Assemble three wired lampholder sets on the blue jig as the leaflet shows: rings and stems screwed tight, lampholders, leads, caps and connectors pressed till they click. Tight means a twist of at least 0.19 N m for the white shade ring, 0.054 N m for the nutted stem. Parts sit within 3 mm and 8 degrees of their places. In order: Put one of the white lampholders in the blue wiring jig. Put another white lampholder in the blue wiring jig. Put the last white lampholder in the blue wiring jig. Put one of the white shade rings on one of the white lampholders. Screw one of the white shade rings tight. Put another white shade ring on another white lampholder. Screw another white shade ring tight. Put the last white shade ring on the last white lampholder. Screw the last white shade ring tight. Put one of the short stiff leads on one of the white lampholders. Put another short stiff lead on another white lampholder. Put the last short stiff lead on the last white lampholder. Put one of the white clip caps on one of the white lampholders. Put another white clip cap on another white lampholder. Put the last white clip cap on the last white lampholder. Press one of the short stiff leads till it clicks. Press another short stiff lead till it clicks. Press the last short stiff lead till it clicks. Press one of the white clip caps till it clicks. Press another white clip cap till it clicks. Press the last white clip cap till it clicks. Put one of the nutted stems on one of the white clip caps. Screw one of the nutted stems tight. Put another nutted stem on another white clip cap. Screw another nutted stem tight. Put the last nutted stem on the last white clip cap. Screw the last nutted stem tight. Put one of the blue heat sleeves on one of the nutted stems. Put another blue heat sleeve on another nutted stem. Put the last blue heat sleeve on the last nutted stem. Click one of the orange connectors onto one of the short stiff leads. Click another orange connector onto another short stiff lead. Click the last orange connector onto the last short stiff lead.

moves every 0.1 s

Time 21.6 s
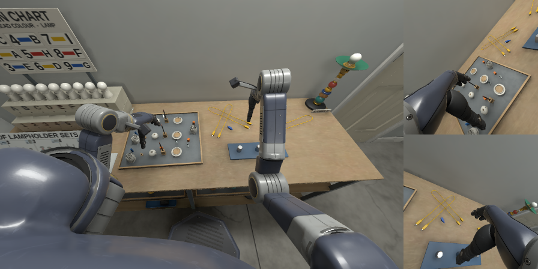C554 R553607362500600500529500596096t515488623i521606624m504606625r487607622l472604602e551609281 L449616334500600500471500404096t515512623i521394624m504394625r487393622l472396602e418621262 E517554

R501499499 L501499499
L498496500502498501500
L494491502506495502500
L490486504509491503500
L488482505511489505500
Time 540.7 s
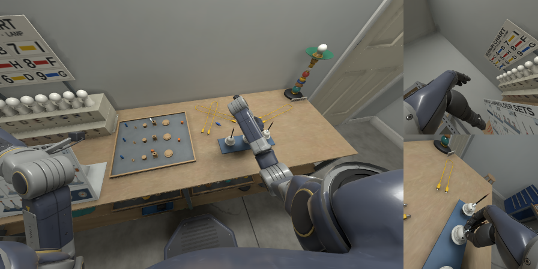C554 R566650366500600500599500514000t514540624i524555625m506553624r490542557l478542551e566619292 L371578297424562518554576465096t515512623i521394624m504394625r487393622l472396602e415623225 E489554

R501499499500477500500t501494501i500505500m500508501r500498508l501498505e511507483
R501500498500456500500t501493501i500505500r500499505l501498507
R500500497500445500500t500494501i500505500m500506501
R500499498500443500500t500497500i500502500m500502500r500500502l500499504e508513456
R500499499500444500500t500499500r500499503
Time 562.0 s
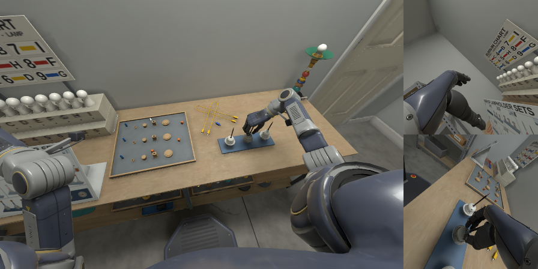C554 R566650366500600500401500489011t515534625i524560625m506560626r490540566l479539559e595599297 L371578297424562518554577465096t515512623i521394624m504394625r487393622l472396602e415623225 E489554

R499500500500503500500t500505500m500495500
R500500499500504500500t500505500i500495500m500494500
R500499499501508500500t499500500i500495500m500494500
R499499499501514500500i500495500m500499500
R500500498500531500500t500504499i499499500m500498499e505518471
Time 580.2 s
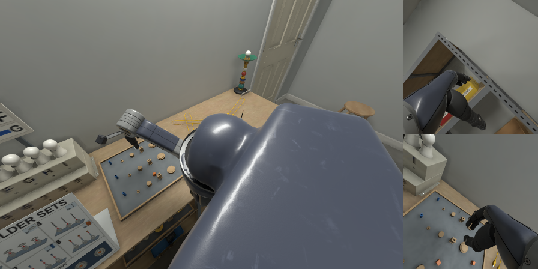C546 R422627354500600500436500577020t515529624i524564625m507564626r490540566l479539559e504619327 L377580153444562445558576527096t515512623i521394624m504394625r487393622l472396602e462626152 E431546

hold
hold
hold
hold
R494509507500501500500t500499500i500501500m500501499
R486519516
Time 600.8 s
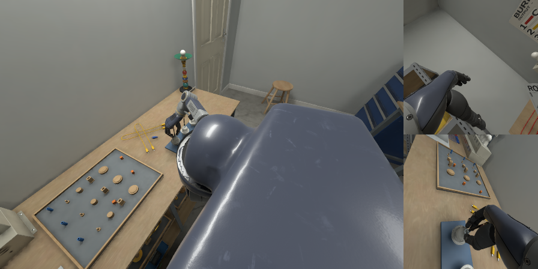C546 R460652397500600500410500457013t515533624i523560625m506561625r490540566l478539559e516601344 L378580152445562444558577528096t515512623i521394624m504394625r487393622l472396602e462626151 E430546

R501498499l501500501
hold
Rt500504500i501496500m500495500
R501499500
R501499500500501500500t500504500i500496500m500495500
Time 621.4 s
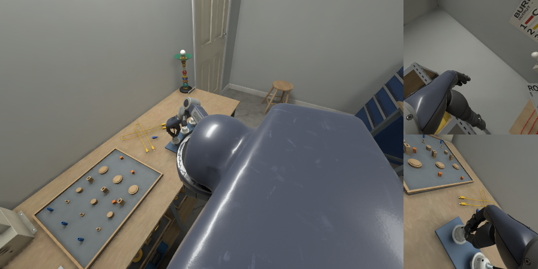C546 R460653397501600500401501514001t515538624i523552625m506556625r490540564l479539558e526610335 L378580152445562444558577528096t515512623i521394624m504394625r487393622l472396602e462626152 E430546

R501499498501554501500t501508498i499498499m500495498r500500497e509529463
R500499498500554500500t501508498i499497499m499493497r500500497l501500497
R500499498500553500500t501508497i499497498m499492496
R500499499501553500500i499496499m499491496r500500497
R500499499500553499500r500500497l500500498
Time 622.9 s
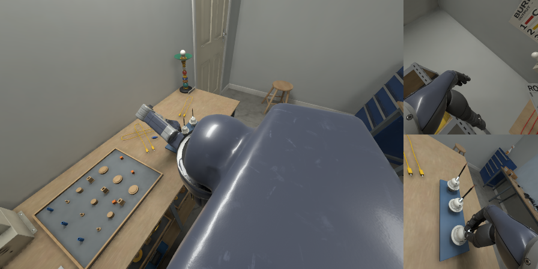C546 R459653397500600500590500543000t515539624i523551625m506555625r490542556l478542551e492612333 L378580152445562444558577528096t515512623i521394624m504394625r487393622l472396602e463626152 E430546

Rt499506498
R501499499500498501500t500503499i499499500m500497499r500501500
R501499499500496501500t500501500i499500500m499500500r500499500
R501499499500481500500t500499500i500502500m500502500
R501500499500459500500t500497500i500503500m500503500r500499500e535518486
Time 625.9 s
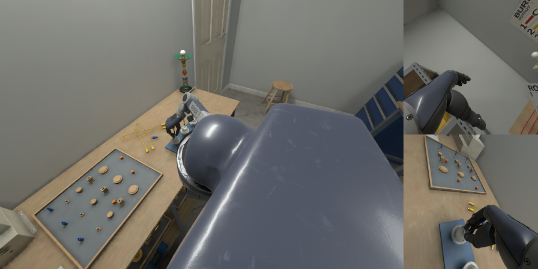C546 R460652397501600500404501474002t515536625i524555626m507552626r490540566l478539559e521602343 L378580152445562444558577528096t515512623i521394624m504394625r487393622l472396602e462626152 E430546

R502500498500547500500t501511497i498497499m499497498r500500497l501501498
R501499498500554500500t502513496i499495498m499495497
R500499498500554500500t503510497r500500497l501501497
R499499498501553500500t503510497i499493497m500495498r500500497
R498499499501553500500i498493497m500497499l500500498
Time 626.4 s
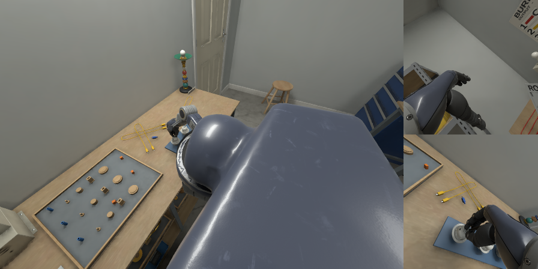C546 R460653397501600500425501566000t514540624i524555625m506549624r490541562l479540556e528618324 L378580152445562444558577528096t515512623i521394624m504394625r487393622l472396602e462626152 E430546

R498499499500553500500m500499500r500500497l500500498e484515483
R499499499500553500500l500500498
R500499499500554500500r500500497l500501498
R500499500500556499500e470497514
R500499501500558499500t504510497m500498499r500501498l500501498
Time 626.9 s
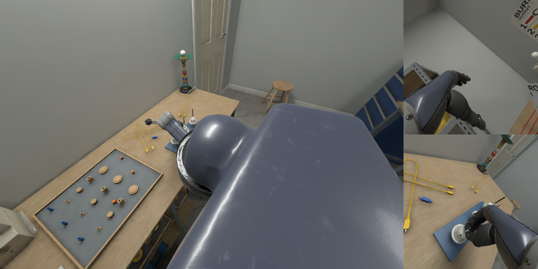C546 R459653397499600499518501598000t513540624i524555625m506550624r491540558l479541553e516623321 L378581152445562444558577528096t515512623i521394624m504394625r487393622l472396602e462626152 E430546

R500499501500558499500
R500499500500557499500e456478529
R501499500499557498500r499501499l500501499
R501499500499545498500
R500499498499522499500
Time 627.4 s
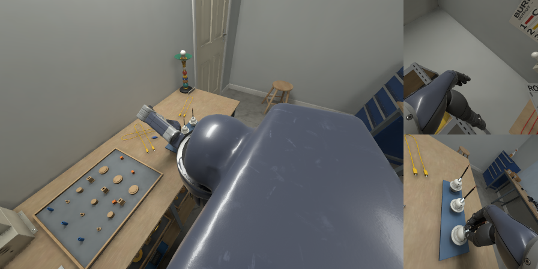C546 R459653397500600500589500545000t513540624i524555625m506549624r490542557l478542551e495613333 L378581152445562444558576528096t515512623i521394624m504394625r487393622l472396602e463626152 E430546

Rt505510497i498493498m500499500r500501499
Rt505506498i498494498m500501500
hold
R501499499500499499500t502504499i499496499m501500500
R501499499500497500500t499501500i501500500m500499500
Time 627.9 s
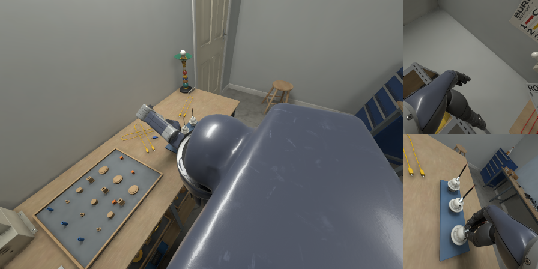C546 R459653397500600500590500544000t515540624i524556626m506550624r490543556l478542551e493612333 L378581152445562444558576528096t515512623i521394624m504394625r487393622l472396602e463626152 E430546

R501499499500483500500t499499500i500501500m500501500
R501499499500461500500t500498500i500503500m500503500e532518487
R501500499500446500500t500496499i500504499m500505500
R501500499500442500500t500494500i500505500m500510501r500498502l500499501
R501499499500442500500t501496500m500511501r500497504l501498505e540515475
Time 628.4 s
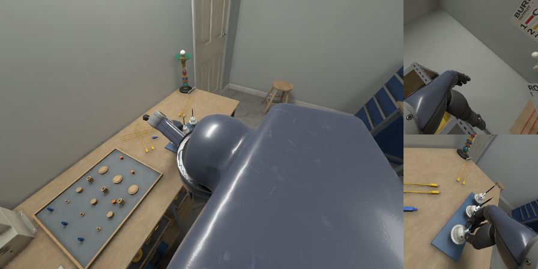C546 R459653397500600499528501596009t514534624i524561625m506557624r490541557l478541552e509621325 L378580152445562444558577528096t515512623i521394624m504394625r487393622l472396602e462626152 E430546

R501499499500443500500i499501500m500510501r500498506l500499503
R501499499500444500500m500503501l501499505e531503486
R501500499500445501500t500499500r500500502l500499504
R502499500500446501500m500498500r500500502
R502499500500447501500r500500502l500499502
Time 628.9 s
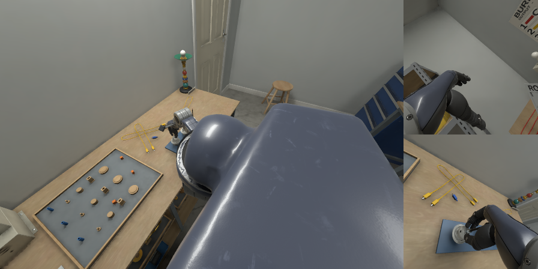C546 R460653397501600500432501573013t515533624i524561625m506562625r490540563l478539558e526622321 L378581152445562444558577528096t515512623i521394624m504394625r487393622l472396602e462626152 E430546

R502500501500447500500r500500502
R502500501499447500500r500500502l501500501
R501499500499446501500r500500502
R500498500499445501500
R500498500499445500500
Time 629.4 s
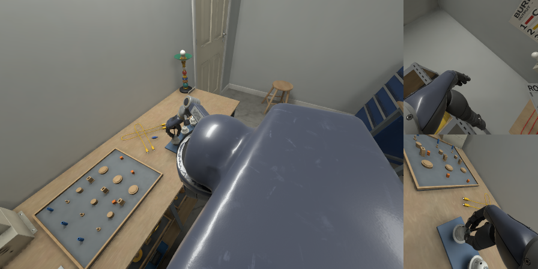C546 R460653397501600501402501481013t515533624i524561625m506561625r490540566l479539560e525607338 L378580152445562444558577528096t515512623i521394624m504394625r487393622l472396602e462626152 E430546

R499497499499461501500e475468531
R499497499500483501500
hold
R502498498500500500500
R501499499t500501500i500499500m500499500
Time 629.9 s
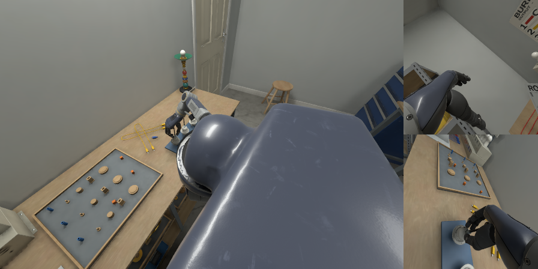C546 R460652397500600500410500457013t515533624i524561625m506561625r490540566l479539560e519599346 L378580152445562444558577528096t515512623i521394624m504394625r487393622l472396602e462626152 E430546

Rt500504500i500495500m500495500
R500500500500501500500
R501499499500502500500t500504500i500495500m500495500
R501499499500504500500t500499500i500495500m500495500
R501499499500507500500i500495500m500495500
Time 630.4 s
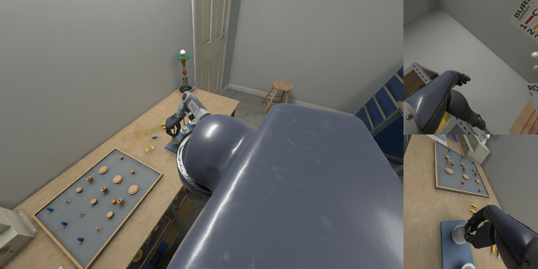C546 R460653397500600500408500461004t515535624i524554626m506555626r490540566l479539560e519599345 L378580152445562444558577528096t515512623i521394624m504394625r487393622l472396602e462626152 E430546

R500499498500511500500t500501500i500499500m500499500
R501500498500525500500t501506499i499499499m500498498r500501499l500500499
R502500498500544500500t501507498r500500497l500500497
R501499498500553500500
R500499498501553500500t500505498i500498499m500495498r500500497e513528464
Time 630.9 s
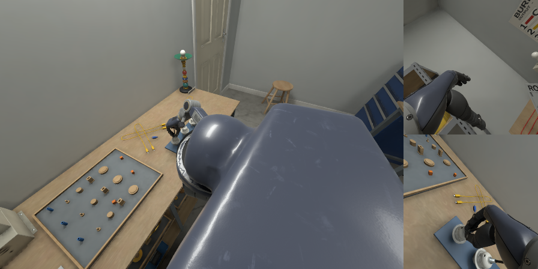C546 R460653397501600499404501528002t515538624i523553625m506556626r490540563l479539557e528611333 L378580152445562444558577528096t515512623i521394624m504394625r487393622l472396602e462626152 E430546

R500499498501552500500t500505499i500497499m500494497r500500497l501501498
R500499498500552500500t500506499m499493497l501501498
R500499498500552500500t501508497i499496498m499492496r500500497l501501498
R500499498500552500500t501508497l500500498
R500499499500552499500m500491496r500501497l500500498e476507499
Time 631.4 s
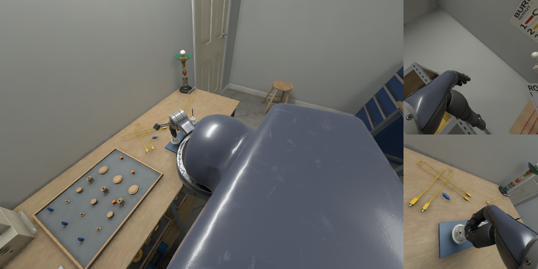C546 R460653396499600499469501595000t515540623i523552624m506556625r490540559l479540554e524623319 L378581152445562444558577528096t515512623i521394624m504394625r487393622l472396602e462626152 E430546

R500499499500554499500i499497499l500500498
R500499500501557499500l500501498e467493520
R500499500500558499500t500507498m500493497r499501498
R501499500500557499500
R501499499500557499500
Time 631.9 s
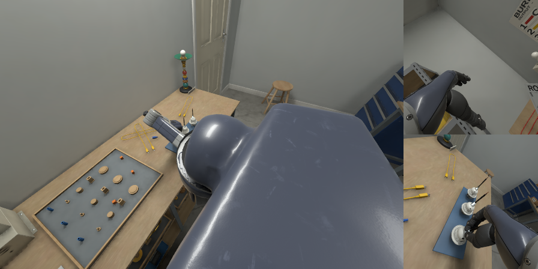C546 R459653397499600500567501574000t515539624i523551624m507555625r490541556l478541552e505618329 L378580152445562444558577528096t515512623i521394624m504394625r487393622l472396602e462626152 E430546

R500499498500552499500t500509497m499492496r500502499l500501499e457475523
R500499498500531499500
hold
Rt500507498i500499500m499493497
Rt499505498m500494497
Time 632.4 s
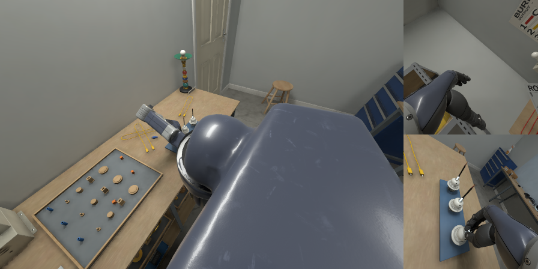C546 R459653397500600500590500543000t515539624i523552624m506555625r490543556l478542551e494612334 L378580152445562444558577528096t515512623i521394624m504394625r487393622l472396602e462626152 E430546

Rt500504499m500496498
R501499499500497500500t500501500i500499500m500499500
R501499499500490500500t500499500i500501500m500501500
R501499499500470500500t500498500i500502500m500502500
R502499499500451501500t500497500i500504500m500503500
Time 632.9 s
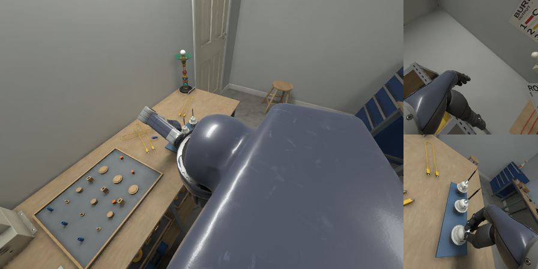C546 R460653397500600499572500569003t516537624i524553625m506557626r490543556l478542551e499615332 L378580152445562444558576528096t515512623i521394624m504394625r487393622l472396602e463626152 E430546

R502499498500443501500t500497500m500503500e546521475
R501499498500441500500i500503500
R500499499500442500500t500500499i499502499
R500499499501444501500e533506483
R501499500501445501500t500501500
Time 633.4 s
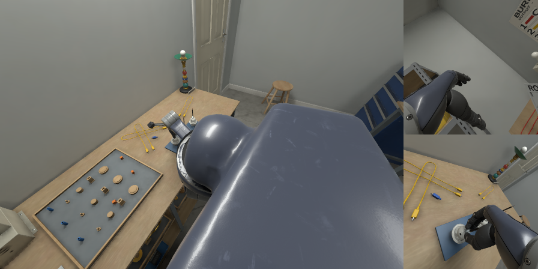C546 R459653396501600499474501597008t516535623i523557624m506559626r490543556l478542551e520623320 L378581152445562444558576528096t515512623i521394624m504394625r487393622l472396602e462626152 E430546

R502499500500446501500t500500501i500501501m500501500r500499502l500499501
R501499501500447501500t500499501i501502501r500497503l501498503
R501499501500448501500i501502501r500497504l500499502
R502499501500448501500t500498500r500499505l501498505
R502499501499447501500i500502500r500500504
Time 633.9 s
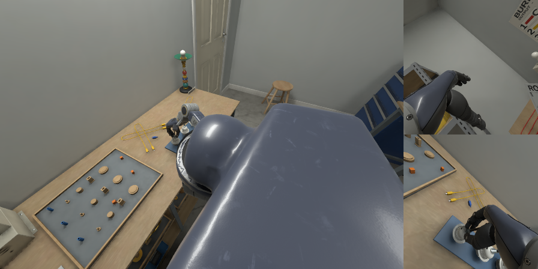C546 R460653396502600500405502531011t515534624i524559625m506560626r490540561l478540555e529615328 L378580152445562444558577528096t515512623i521394624m504394625r487393622l472396602e462626152 E430546

R501498501499447501500r500500503l500499503
R500497501499445502500r500500502l500500502
R499497500500451502500r500500502e471463537
R499497500500472501500r500500502l501500502
Rr500500502
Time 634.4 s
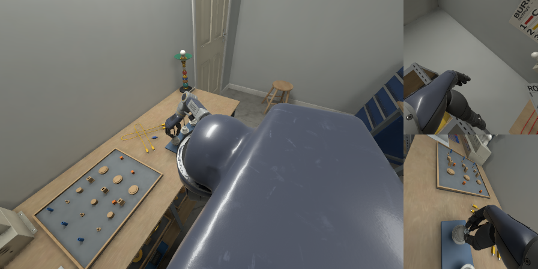C546 R460653397501600500410500457012t515533624i523561625m506560626r490540565l479539558e519599345 L378581152445562444558577528096t515512623i521394624m504394625r487393622l472396602e463626152 E430546

Ri500500501r500500502l500500502
Rl500500501
hold
R500499499t500501501i500497500m500498500
Rt500504501i500494500m500494500
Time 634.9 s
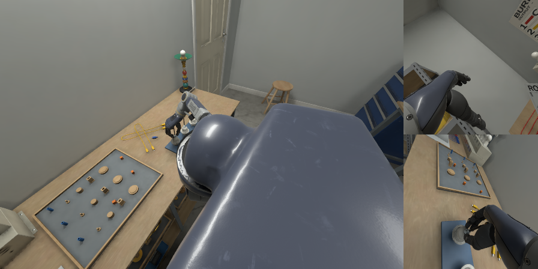C546 R460653397500600500410500457011t515533625i524559626m506559626r490540566l479539560e519598346 L378581152445562444558577528096t515512623i521394624m504394625r487393622l472396602e463626152 E430546

Rt500505500i500494500
R501499499500502500500t500506499i500493499m500494499
R500499499500504500500i500494499m500495499
R500499499500507500500t500505499i499497499m500498499r500500499
R500499499501511500500t501510497i499497498m500497498r500500497l500500498
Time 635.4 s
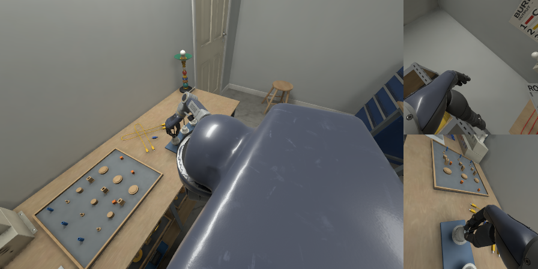C546 R460653397501600500407501464001t515537625i524553626m506553625r490540566l479539560e520600345 L378581152445562444558577528096t515512623i521394624m504394625r487393622l472396602e463626152 E430546

R501499499501526500500t501514496i498496498m500497498l501500497
R501499499500543500500t501513496i499495498r500500497
R501499498500552501500i499494498m499496498r500500497l501501497e523531464
R500499498500553501500i498493498m499495498r500500497
R499499498500552500500i498494498r500500497l500500498
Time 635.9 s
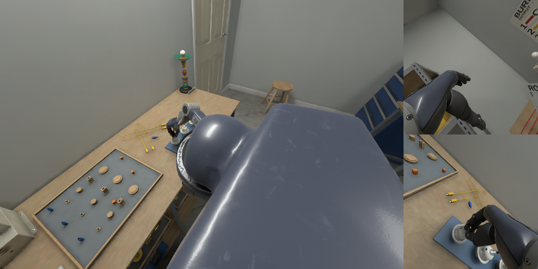C546 R460653397501600499411501546000t514540624i524554626m506552625r490540561l479540555e530613330 L378581152445562444558577528096t515512623i521394624m504394625r487393622l472396602e462626152 E430546

R498499498500552500500i498494498r500500497l500500498
R499499499500552500500
R499499499500552500500m500496498r500501497l500501498
R499499499500552499500e475507500
R500499499500554499500
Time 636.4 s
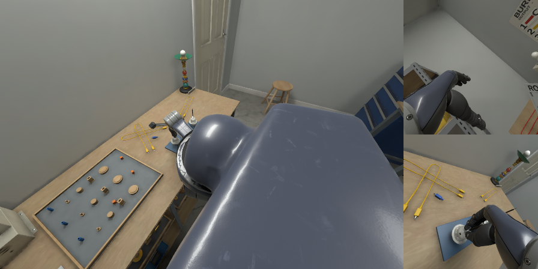C546 R459653397499600499488501599000t514540624i524554626m506552625r490541557l479541552e522622321 L378581152445562444558577528096t515512623i521394624m504394625r487393622l472396602e462626152 E430546

R500500500500556499500r499501499l500501499e466493520
R500500500500558499500
R501499500500558499500
R501499500499558499500r500502499l500501499e452476527
R501499500499552499500
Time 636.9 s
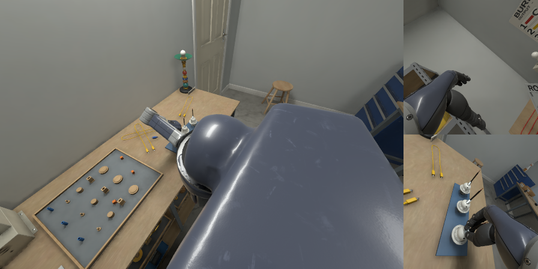C546 R459653397499600500581501559000t514540624i524554626m506552624r490543556l478542551e501616332 L378581152445562444558576528096t515512623i521394624m504394625r487393622l472396602e463626152 E430546

R501499499499531499500
hold
Rt502509497m500497499
R501499498500500499500
Rt502510496m500496498
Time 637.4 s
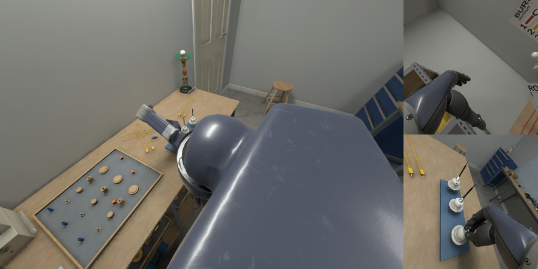C546 R459653397500600500590500543000t514540624i524554626m506552625r490543556l478542551e494612334 L378581152445562444558577528096t515512623i521394624m504394625r487393622l472396602e463626152 E430546

Rt502511496
Rm500496498
R501499499500498500500t502506498i499497498m500500499r500499502l500499501
R501499499500490500500t501498500i500503499m500505500r500498507l501498505
R501499499500470501500t501493501i500506500m500509501l501496506
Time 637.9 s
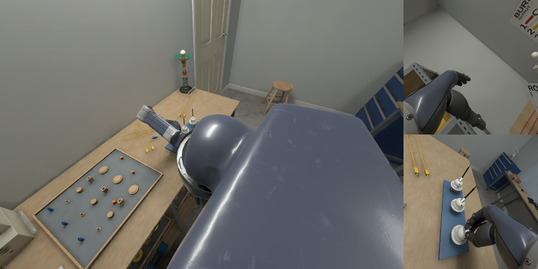C546 R459653397500600500584500554001t515539624i524556625m506554624r490541560l478541554e495612334 L378581152445562444558576528096t515512623i521394624m504394625r487393622l472396602e463626152 E430546

R502499499500451501500t501493501i500506500r500499504l501498506e542521483
R502499499500443500500t500494500i499505500m500507500r500500502l500499504
R501499498500442500500t500498500i500502500m500502500r500500502
R500499498500442500500e538512477
R500499499500443500500m500499500r500500502l501500501
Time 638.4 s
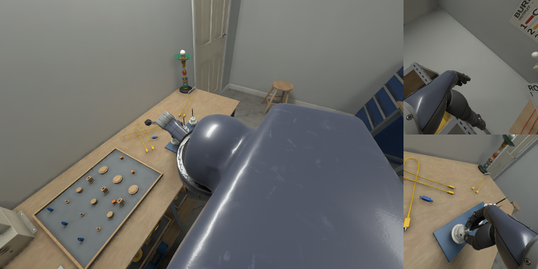C546 R459653396501600499494501600014t515533625i524561625m506562625r490541564l478539559e517622323 L378580152445562444558576528096t515512623i521394624m504394625r487393622l472396602e462626152 E430546

R501499500500445501500i500499500e530498492
R502499500500446501500r500499501
R502499501500448501500r500499501
R502500501500449501500
R501500501500448501500
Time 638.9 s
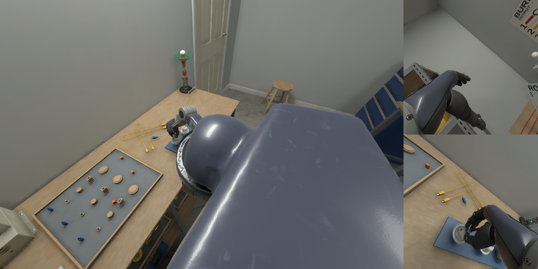C546 R460653397502600500413501549013t515533625i524561625m506561625r490540566l479539560e530617326 L378580152445562444558577528096t515512623i521394624m504394625r487393622l472396602e462626152 E430546

R501499501499447501500
R501498501499446501500
R501498500499445501500
R499497500499451501500e469463537
R499496500500472501500
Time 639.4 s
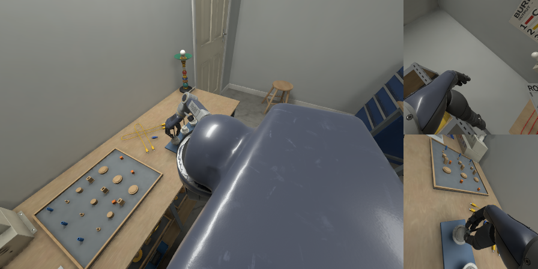C546 R459653397501600500409501459013t515533625i524561625m506561625r490540566l479539560e521600344 L378580152445562444558577528096t515512623i521394624m504394625r487393622l472396602e462626151 E430546

hold
hold
hold
hold
R499500499t500502500i500498500m500499500
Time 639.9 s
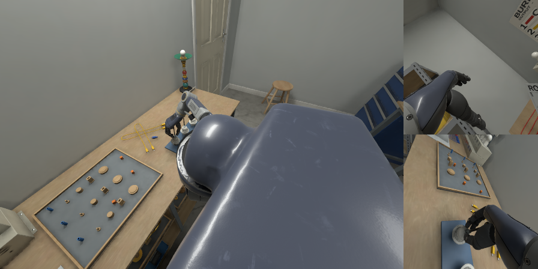C546 R460652397500600500410501457013t515533625i524561625m506561625r490540566l479539560e519598346 L378580152445562444558577528096t515512623i521394624m504394625r487393622l472396602e462626152 E430546

R499500499500501500500t500506500i500495500m500495500
R500500499500503500500
R501499499500504500500t500501500i500495500m500495500
R501499498500507500500i500495500m500495500
R500499498500514500500i500495500m500495500
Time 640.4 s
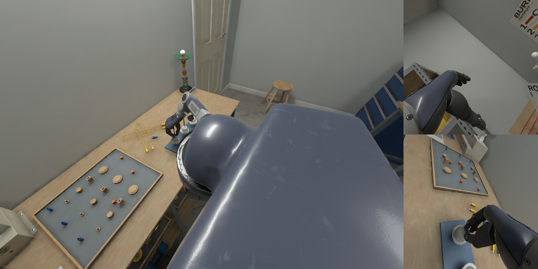C546 R459653397501600500406501466004t515535625i524553626m506555626r490540566l479539560e521599345 L378580152445562444558577528096t515512623i521394624m504394625r487393622l472396602e462626151 E430546

R501500498500532500500t500502499i500497500m500499500
R501500499500548500500t501508498i499499499m500499499
R502500498500553500500t501512496i499498498m500498498r500500497l500500498e522529463
R501500498501553500500t502513496i499497498m500495497l501500497
R500500498501551500500i499496498m500493496r500500497
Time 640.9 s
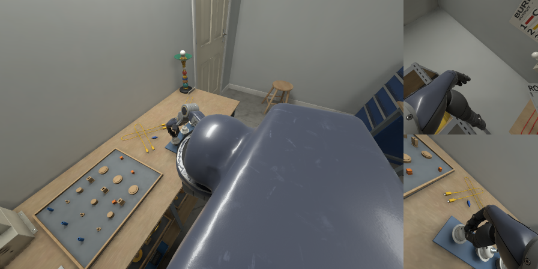C546 R459653397501600500414501551000t515539624i524551625m507556625r490540563l479539557e531613329 L378581152445562444558577528096t515512623i521394624m504394625r487393622l472396602e462626152 E430546

R499499498500550500500t502509497r500500497l501501497
R499499498500550500500m499492496r500500497
R499499498501551500500l500500498e478513492
R500499499500553499500r500500497l500500498
R500499499500555499500
